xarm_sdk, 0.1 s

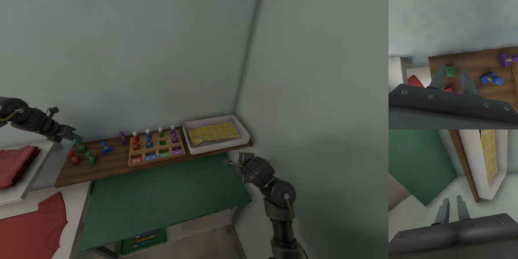R 534 -205 1084, 67 -4 -74, 74 -3 67, 18. L 647 578 1134, 45 -4 -89, -8 -100 0, 38. Base. Head 0 41. Camera 134 0 1644, 75 0 -66, 0 -100 0
right.set_servo_cartesian([533.8, -205.2, 1084.3, 138.1, 0.2, 87.2])
right.set_gripper_position(143)
left.set_servo_cartesian([646.8, 578.5, 1134.1, 179.7, -26.6, -4.7])
left.set_gripper_position(291)
base.move(0.0, 0.0, 0.0)
head.move(0.1, 41.4)

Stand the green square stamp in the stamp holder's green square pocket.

right.set_servo_cartesian([533.7, -205.2, 1084.3, 138.1, 0.2, 87.2])
left.set_servo_cartesian([646.8, 578.7, 1122.8, 179.8, -27.2, -4.8])
